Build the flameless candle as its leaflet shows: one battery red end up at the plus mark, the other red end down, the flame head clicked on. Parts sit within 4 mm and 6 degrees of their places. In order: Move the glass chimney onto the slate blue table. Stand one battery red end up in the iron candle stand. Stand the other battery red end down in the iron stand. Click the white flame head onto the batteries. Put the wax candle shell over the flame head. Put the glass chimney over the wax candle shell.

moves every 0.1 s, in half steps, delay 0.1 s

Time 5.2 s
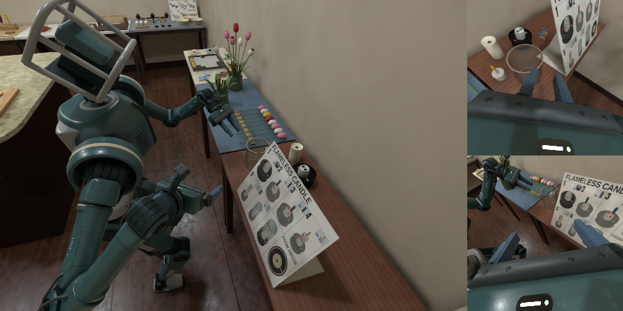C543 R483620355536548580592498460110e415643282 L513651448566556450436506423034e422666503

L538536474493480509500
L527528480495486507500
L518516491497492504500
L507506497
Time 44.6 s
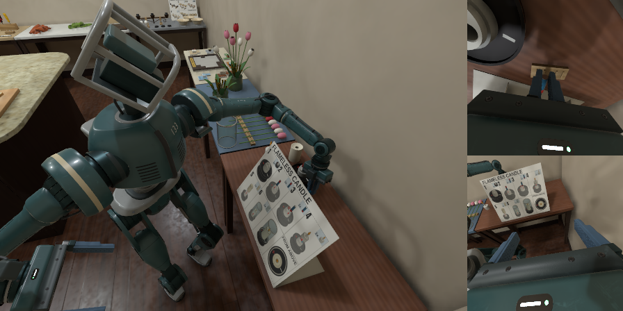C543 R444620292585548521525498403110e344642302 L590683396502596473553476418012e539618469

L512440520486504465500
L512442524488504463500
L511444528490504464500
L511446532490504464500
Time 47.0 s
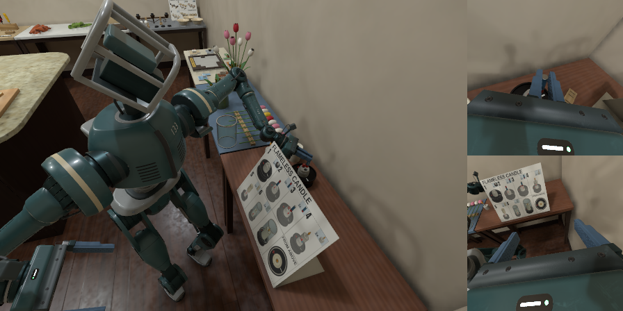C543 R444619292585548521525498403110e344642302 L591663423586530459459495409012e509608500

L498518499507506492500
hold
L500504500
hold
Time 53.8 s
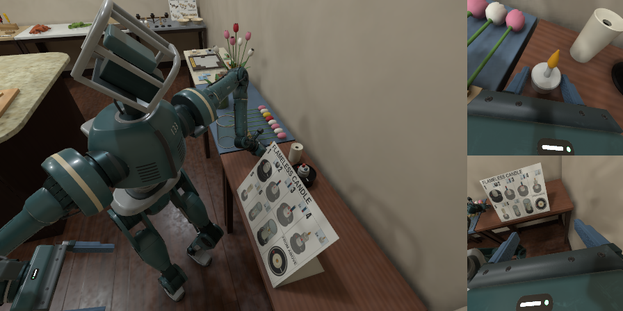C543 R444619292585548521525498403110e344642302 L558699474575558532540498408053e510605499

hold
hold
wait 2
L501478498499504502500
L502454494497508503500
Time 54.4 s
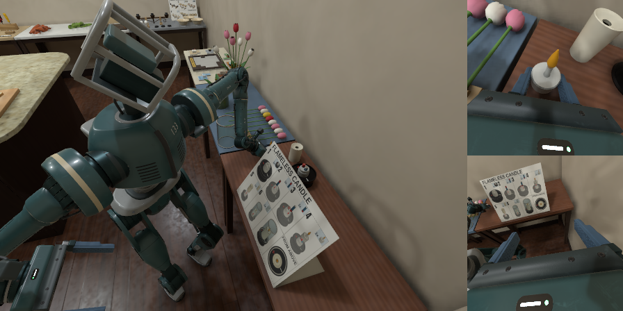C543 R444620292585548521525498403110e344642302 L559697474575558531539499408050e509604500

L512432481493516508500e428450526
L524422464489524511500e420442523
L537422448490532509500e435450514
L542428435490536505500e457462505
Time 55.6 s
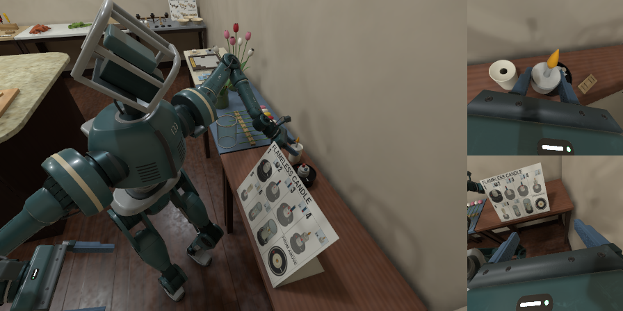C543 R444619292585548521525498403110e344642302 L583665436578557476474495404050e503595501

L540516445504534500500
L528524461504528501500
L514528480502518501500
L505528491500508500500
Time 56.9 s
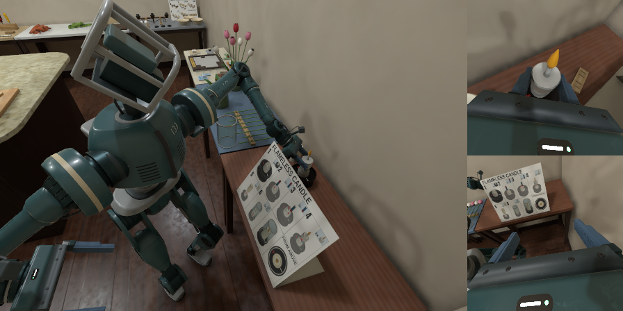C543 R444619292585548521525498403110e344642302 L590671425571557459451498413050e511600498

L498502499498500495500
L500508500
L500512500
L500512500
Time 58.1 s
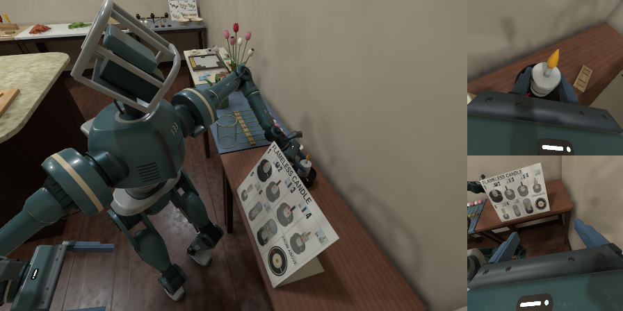C543 R444619292585548521525498403110e344642302 L590678425572555459451499413050e513604497

L500514500
L500516500
L500518500
L500520500
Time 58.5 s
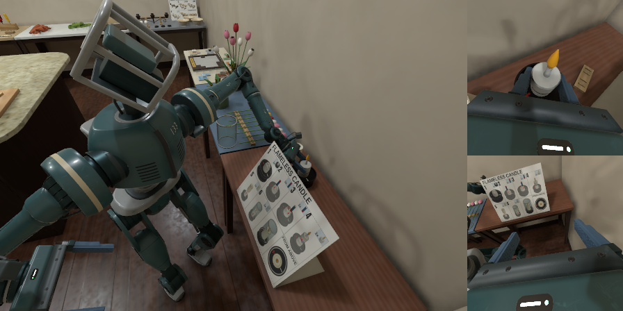C543 R444619292585548521525498403110e344642302 L590679425573554459452499413050e514605497

L498524499
L498528499
L498532499
L497530501
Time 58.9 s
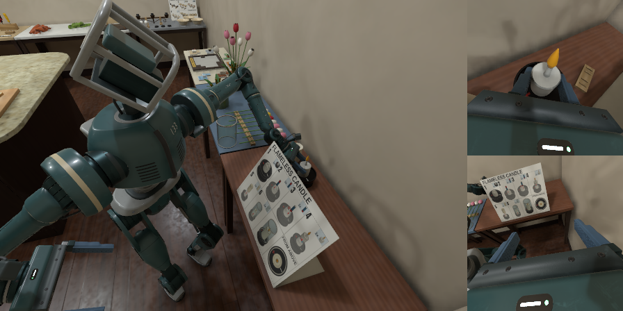C543 R443620292585548521525498403110e344642302 L590680425573554459452499412050e515605496

L497534501
L504504501500500500500
L500504500502500505500
L500504500
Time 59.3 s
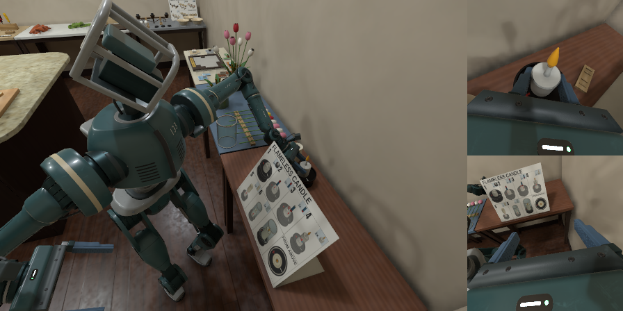C543 R444620292585548521525498403110e344642302 L590680425573554459451499413050e514605497

L500504500501500503500
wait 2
L497502501501500503500
L497500501
L497498501
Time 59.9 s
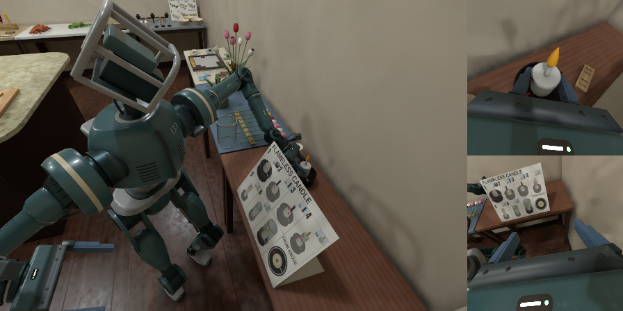C543 R444619292585548521525498403110e344642302 L590680425573555459451499413050e514605497

L497496501
hold
hold
hold
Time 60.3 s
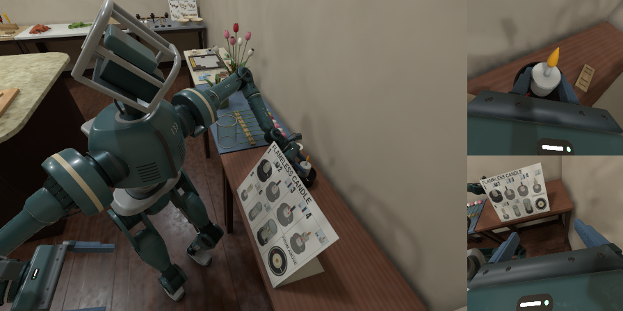C543 R444619292585548521525498403110e344642302 L590680425573555459451499413050e514605497

L500498500
hold
hold
hold
L500500500
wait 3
L500500500500500500520
hold
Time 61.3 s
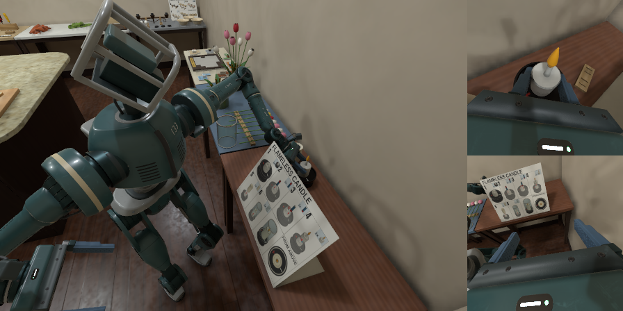C543 R444619292585548521525498403110e344642302 L590680425573555459451499413054e514605497

hold
hold
hold
hold
L484486509
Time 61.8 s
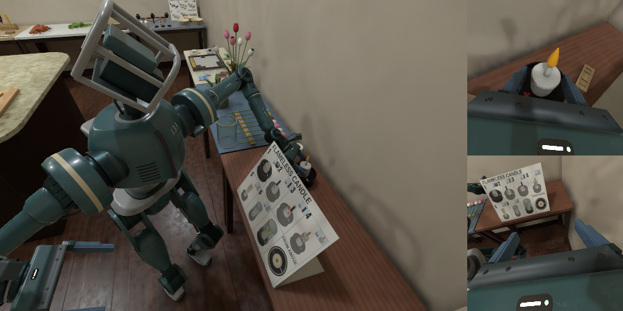C543 R444620292585548521525498403110e344642302 L590680425573555459451499413070e514605496

L464472521
L447456538497494501500
L441450552495486502514
L444454575492476503500
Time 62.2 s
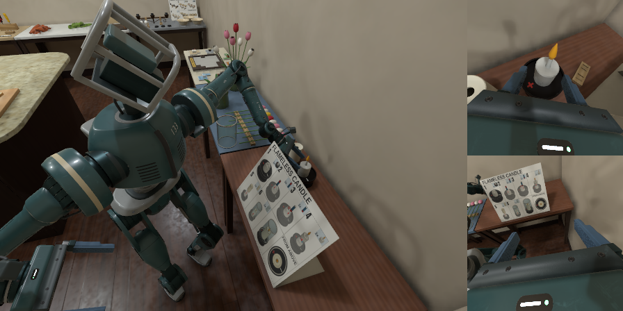C543 R444619292585548521525498403110e344642302 L581672432574555462456497410076e504595501

L450466592494470504500e410454523
L461490607499468504500
L473514610502470505500
L491536595506476502500
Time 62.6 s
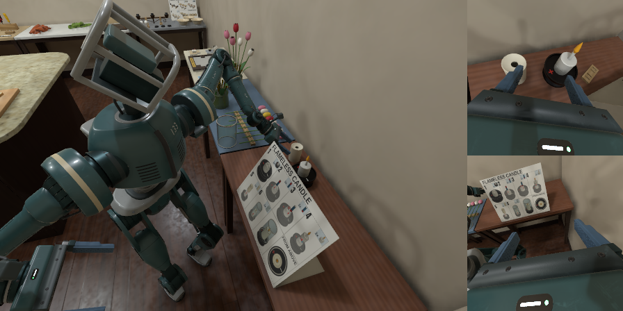C543 R444619292585548521525498403110e344642302 L573669453579557477476495403084e488588505

L506546573507480498500
L516542542505486498500
L520528521503492499500
L512514507503496499500
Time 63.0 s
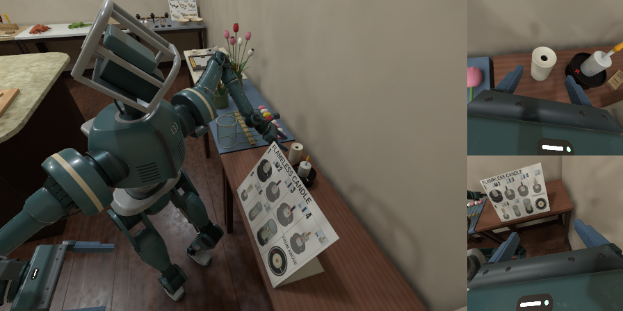C543 R444619292585548521525498403110e344642302 L575677464581557488487498401084e490593506

hold
L500500500
hold
L504504500
L522516498
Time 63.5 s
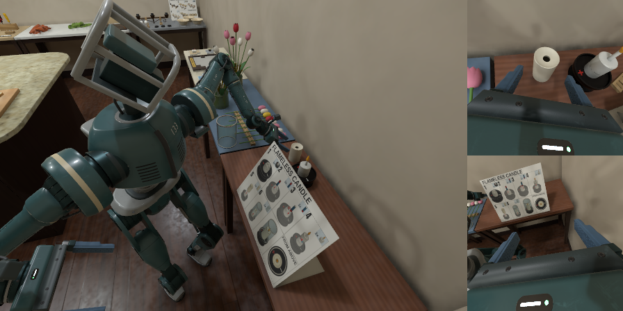C543 R444619292585548521525498403110e344642302 L576678464582557489488499401084e491594506

L542530497
L554538493
L555538495
L545532496
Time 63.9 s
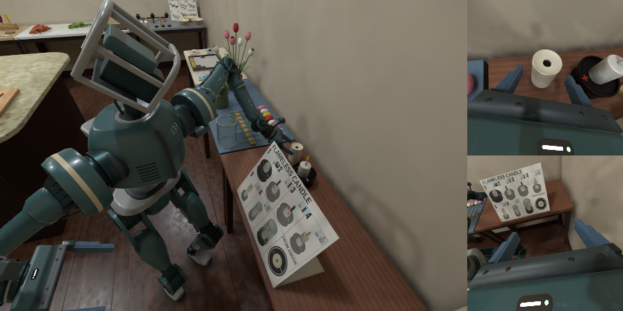C543 R444619292585548521525498403110e344642302 L585684463582557489488498401084e501600503

L534524496
L522516498
L513508501
L504504500
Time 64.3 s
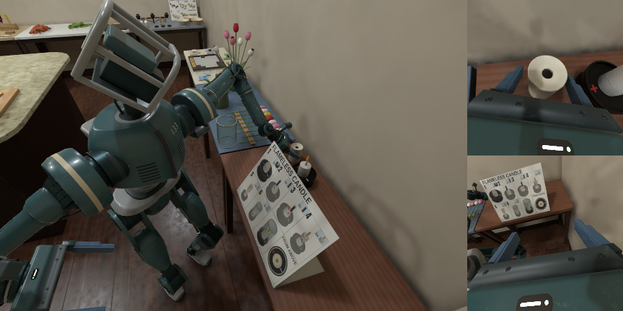C543 R444619292585548521525498403110e344642302 L592689463582557489488498401084e506603501

hold
hold
L500500500500500500464
hold
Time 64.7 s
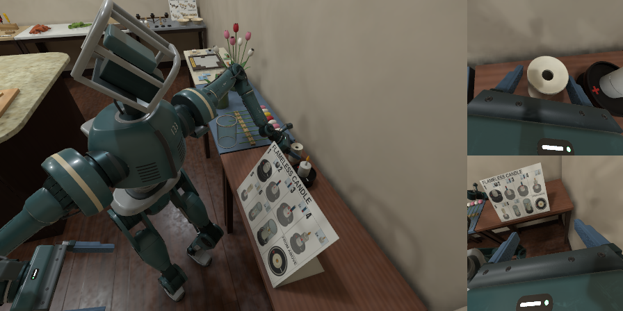C543 R444619292585548521525498403110e344642302 L592689462582557489488498401080e506603501

hold
hold
hold
hold
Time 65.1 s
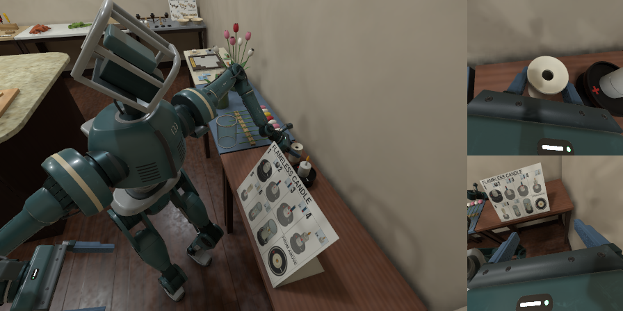C543 R444619292585548521525498403110e344642302 L592689462582557489488498401059e506603501

hold
hold
L500478500498502499500
L498452499494504498500
L496424500488512498500e443472521
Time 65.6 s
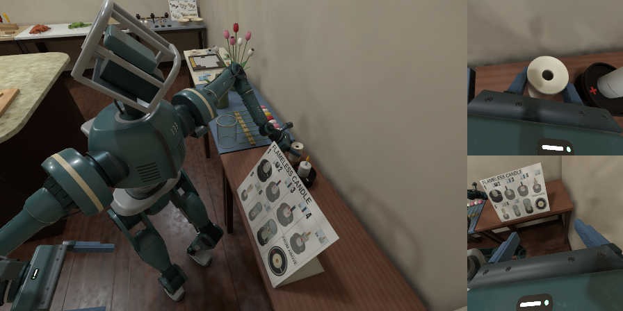C543 R444619292585548521525498403110e344642302 L591682462582556486485496401059e503601502

L494408498484518496500e429470522
L497396490482522495500
L500398478484522498500
L504400467487520499500
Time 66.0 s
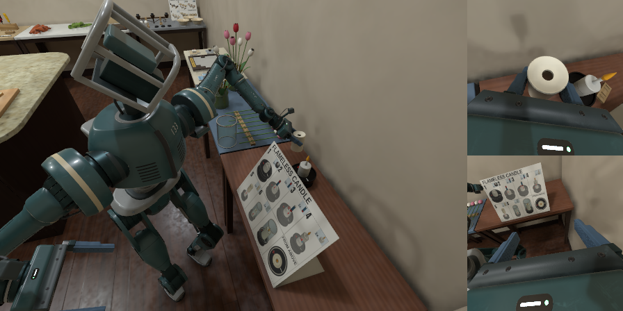C543 R444619292585548521525498403110e344642302 L591664460580552469472486405059e491593505

L506404457491520501500
L508410445497518503500
L509418437501516503500
L511426427505514504500
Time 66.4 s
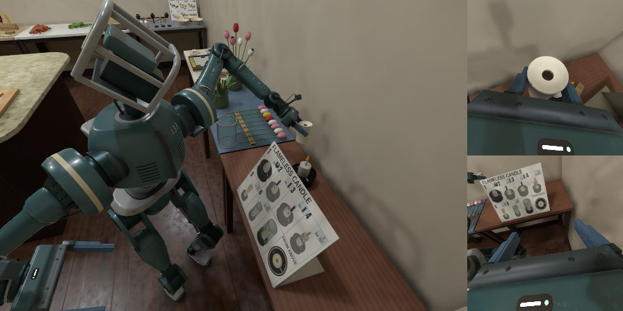C543 R444619292585548521525498403110e344642302 L591645449574553458460483410059e492578500

L510434418507512503500
L509452409513512501500
L506472406515512499500
L500506423515512495500
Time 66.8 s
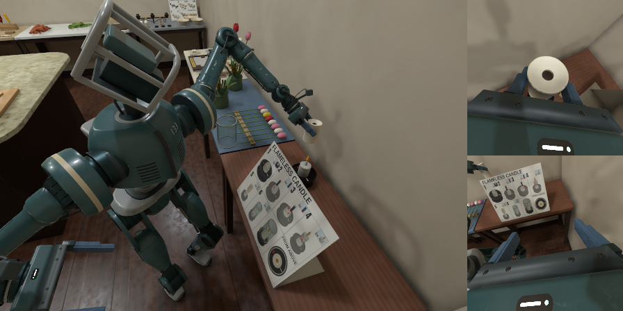C543 R444620292585548521525498403110e344642302 L593636431569558456453490412059e500561486

L495532447512510492500
L493540474507506492500
L497532492504502495500
L497518497
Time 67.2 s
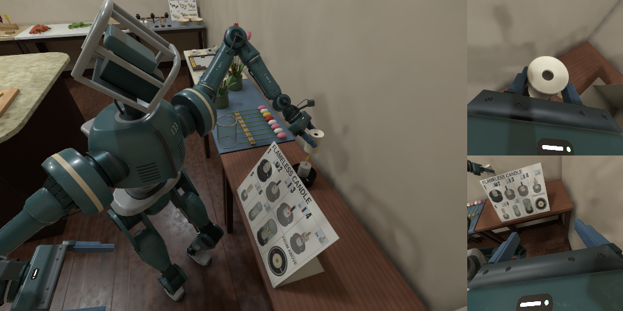C543 R444619292585548521525498403110e344642302 L592642424570557457449498414059e507563484

L498508499
hold
hold
L499520502
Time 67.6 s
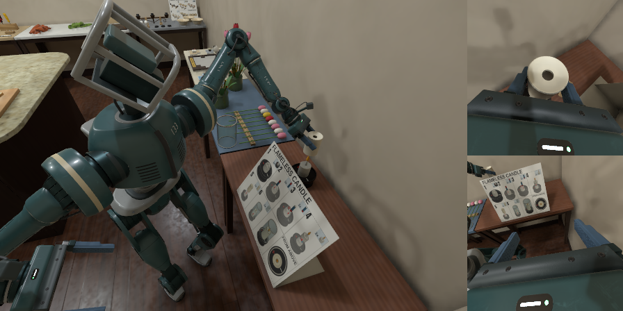C543 R444619292585548521525498403110e344642302 L591643424570557457449498414059e507564484

L497542501
L497568501
L497576501
L498566499
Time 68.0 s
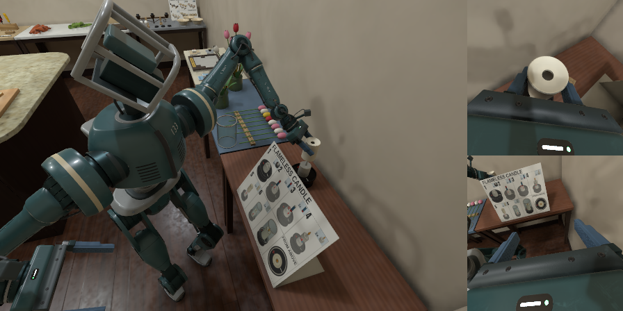C543 R444619292585548521525498403110e344642302 L591655424570557457449498414059e513574488

L498544499
L500522500
L500506500
hold
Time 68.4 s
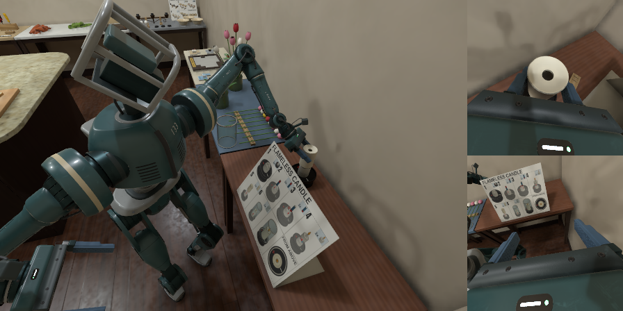C543 R444619292585548521525498403110e344642302 L591661424570557457449498414059e515579489

hold
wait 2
L500500500501502498500
L500502500
L500508500
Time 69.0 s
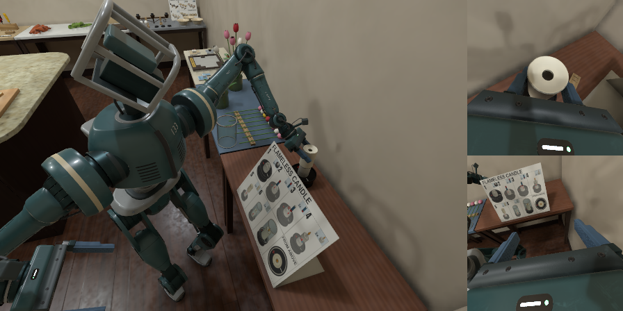C543 R444620292585548521525498403110e344642302 L591661424570557456448498414059e515580489

L500510500
L500512500
L500512500
L498512499
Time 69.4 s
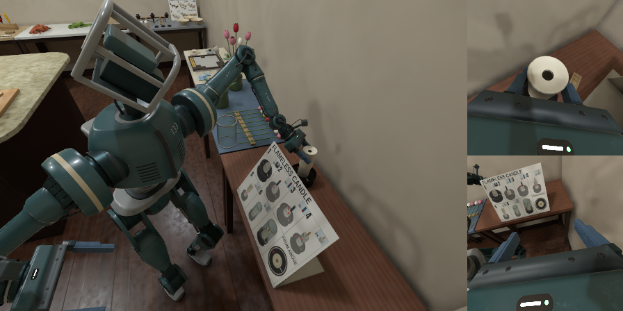C543 R444619292585548521525498403110e344642302 L591663424570556456448498414059e516582490

L500512500
L500512500
L500512500
L500512500
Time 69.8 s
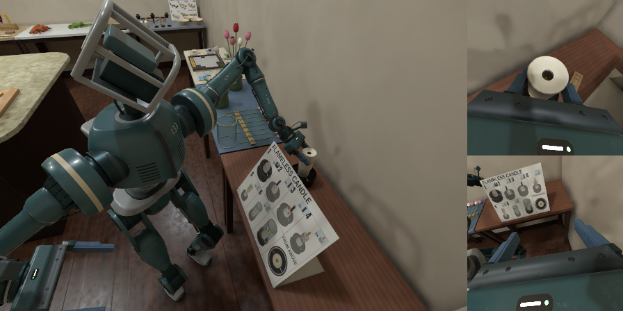C543 R444619292585548521525498403110e344642302 L591666424570556456448498414059e517584490

L500512500
L500510500
L498510499
L498512499
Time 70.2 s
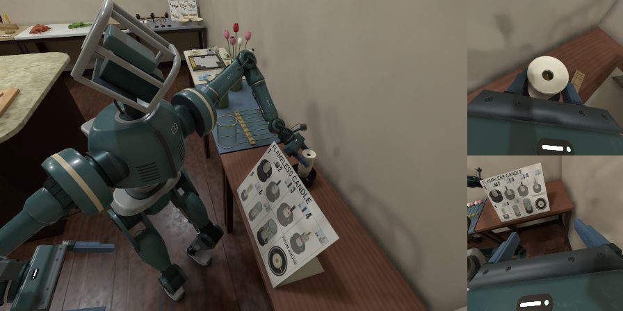C543 R444619292585548521525498403110e344642302 L591669424570556456448498414059e517586491

L500512500
L500512500
L500512500502500501500
L500512500
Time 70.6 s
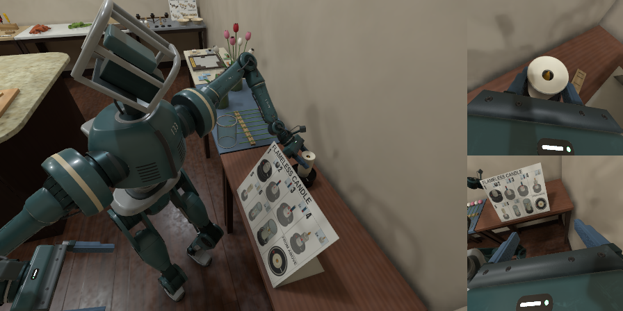C543 R444619292585548521525498403110e344642302 L591671424570557457448498414059e518589491

L499512502
L500510500
L500510500
L500512500
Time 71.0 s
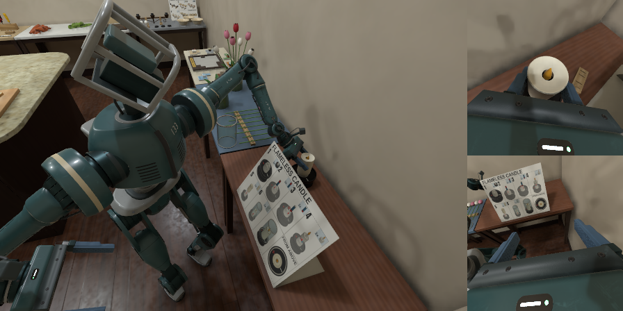C543 R444619292585548521525498403110e344642302 L591674424570557457448499414059e519591491

L498512499
L498512499
L500512500
L500512500
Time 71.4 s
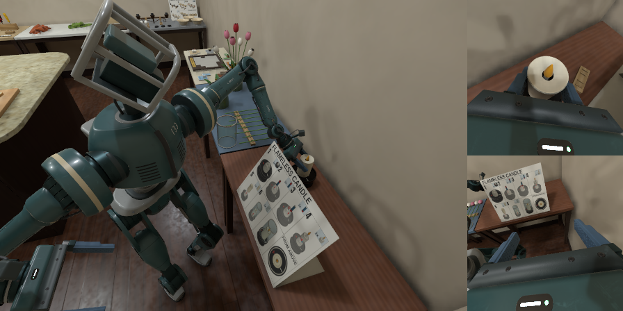C543 R444619292585548521525498403110e344642302 L591676424570557457448499414059e519593491

L500510500
L499506502
hold
hold
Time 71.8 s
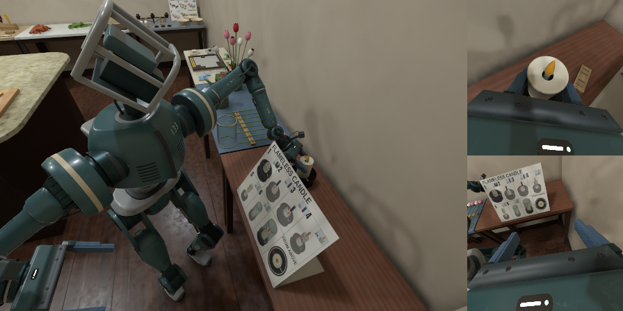C543 R444619292585548521525498403110e344642302 L591677424570557457449499414059e519595491

L500504500500500500521
hold
L500502500
hold
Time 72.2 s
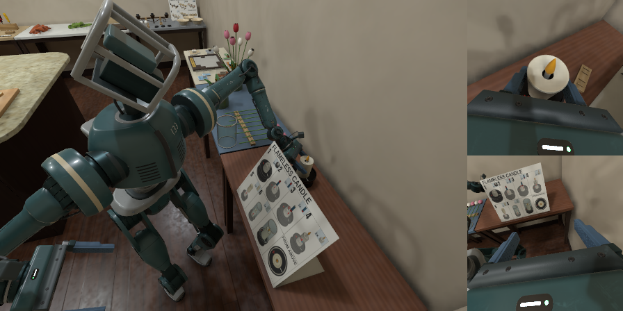C543 R444620292585548521525498403110e344642302 L591678424570557457449498414080e519595492

hold
hold
L486488508
L471474519
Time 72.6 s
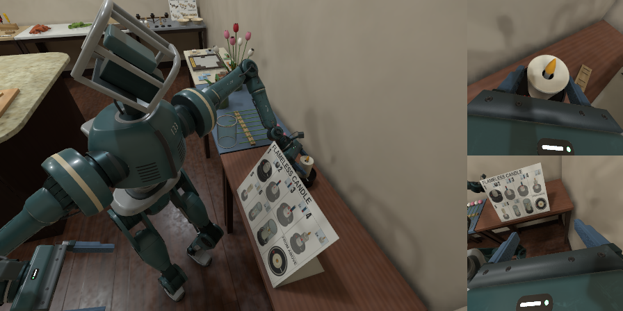C543 R444619292585548521525498403110e344642302 L590677424570557457449498414080e519594492

L460464527504502506500
L456464532508506512500
L461470534512510520500
L471478536516514525500
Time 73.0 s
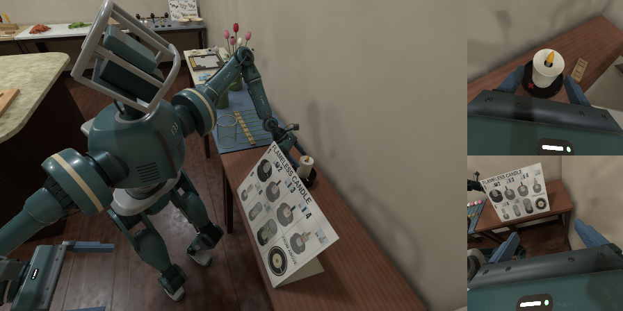C543 R444619292585548521525498403110e344642302 L581670431564564457445499416080e512578491

L479484539516516530500
L482488542516518530460
L484490547515518529460
L484490552515520529460
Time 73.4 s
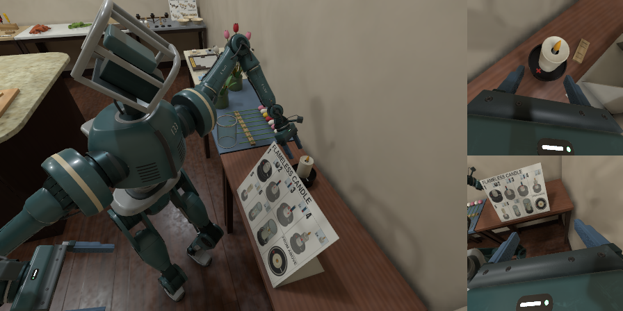C543 R444619292585548521525498403110e344642302 L577668440543580459435496424070e508568487

L483492556512520530464
L483494560510522530500e500498500
L481498566508524529500
L478498573504526527500
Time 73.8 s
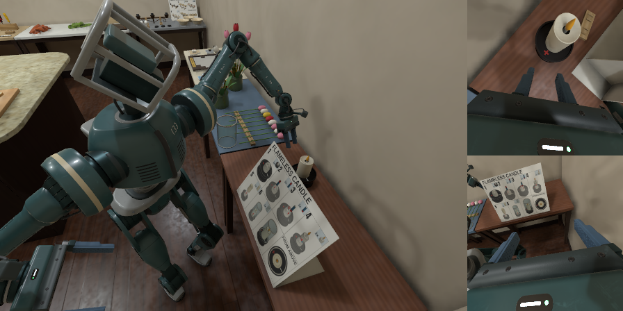C543 R444619292585548521525498403110e344642302 L574666452519590461425488435034e507568487

L473500582499528525500
L467500586494530521500
L459500591489532517500
L452498593487530512500
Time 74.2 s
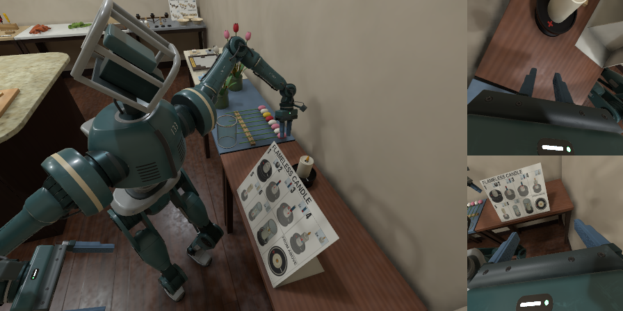C543 R444620292585548521525498403110e344642302 L567666473495589454415472456034e506575492

L442496591483528506500
L435494586479526498500
L429492580477524493500
L425490574478522490500
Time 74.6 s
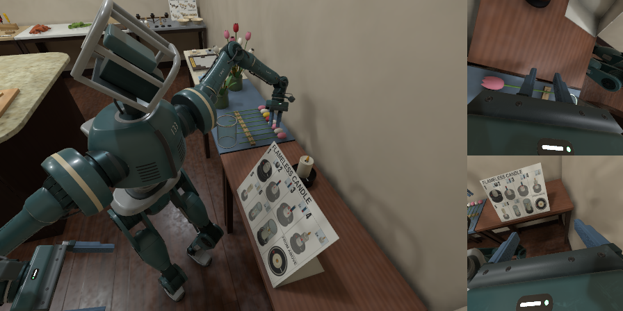C543 R444619292585548521525498403110e344642302 L555664489488582444408469474034e501579497

L419488565477520487500
L414486561478518485500e460502515
L410482556479514481500e454496513
L407480546482512480500e444494513
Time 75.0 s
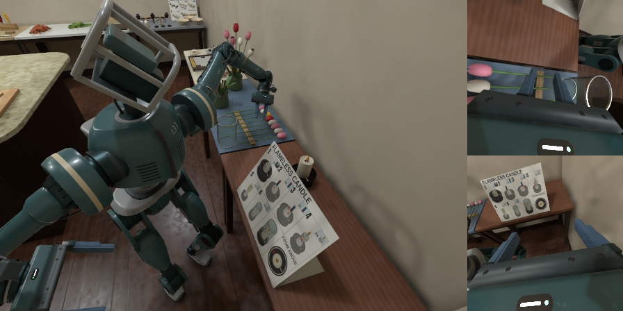C543 R444619292585548521525498403110e344642302 L538661502490574433403478490034e493580501

L402478537482510480500
L403478529484508479500
L412482518486506480500
L425488506487504482500
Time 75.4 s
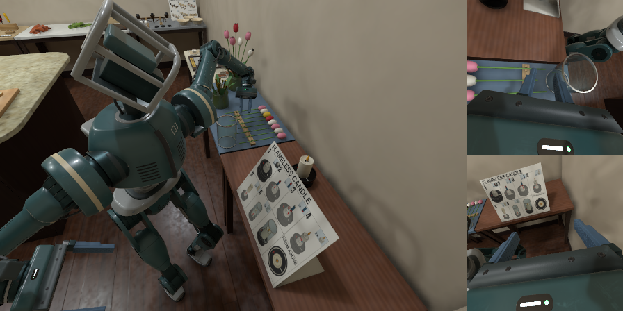C543 R444619292585548521525498403110e344642302 L519657509497566425400493497034e478579503

L449498493492502488500
L470506489497500492500
L489506489
L497502497498500499500
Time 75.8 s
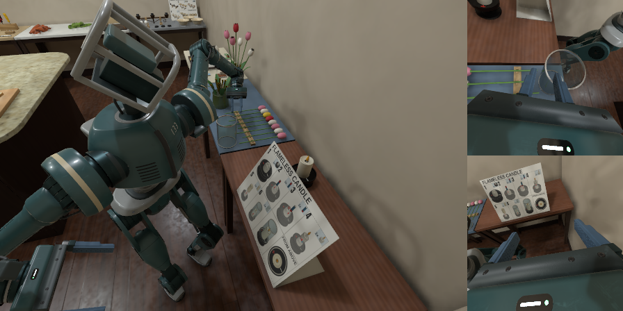C543 R444619292585548521525498403110e344642302 L511657508502563423400500498034e470578503

hold
hold
L501516481
L502532462498502499500
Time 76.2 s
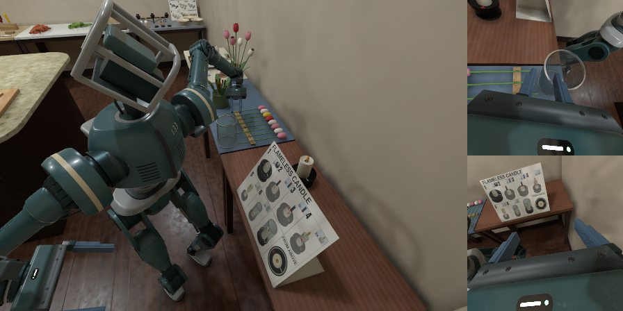C543 R444619292585548521525498403110e344642302 L511659505501563422400500498034e470579503

L502540451
L502538451499500497500e500500500
L501532460
L501524470
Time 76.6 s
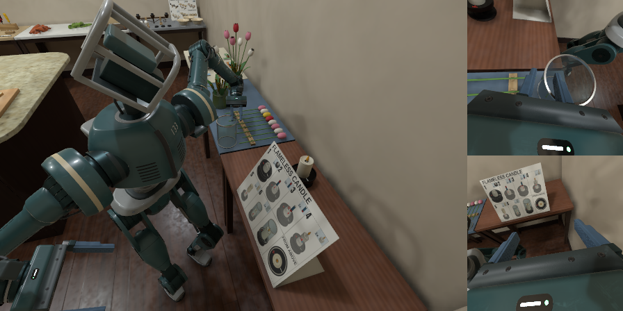C543 R444620292585548521525498403110e344642302 L511666497502562421400501498034e470579504

L503516482
L500508489
L500504496
hold
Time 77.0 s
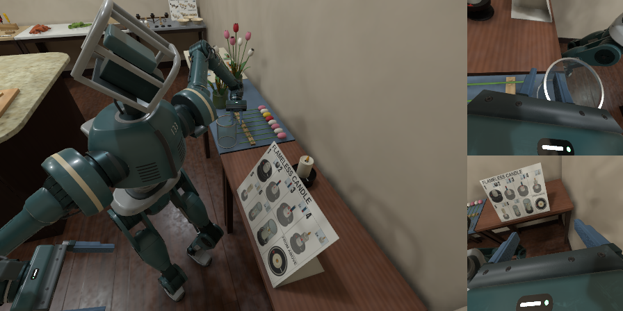C543 R444619292585548521525498403110e344642302 L511668494502562421400501498034e470580504

hold
L500500500500500500466
hold
hold
hold
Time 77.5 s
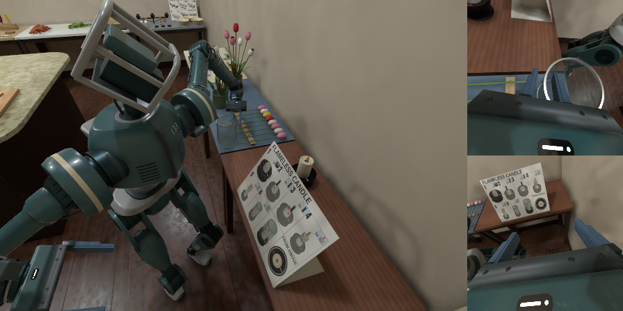C543 R444619292585548521525498403110e344642302 L511668494502562421400501498019e470580504

hold
hold
hold
hold
L500478500
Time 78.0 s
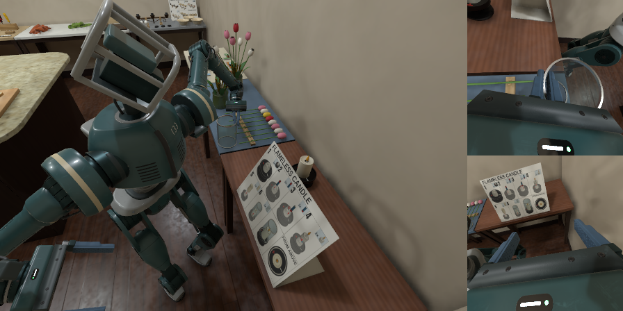C543 R444619292585548521525498403110e344642302 L511668494502562422400501498008e470580504

L505454498499500502500
L523432485499502513500
L546426470500502522500
L570436456500498523500
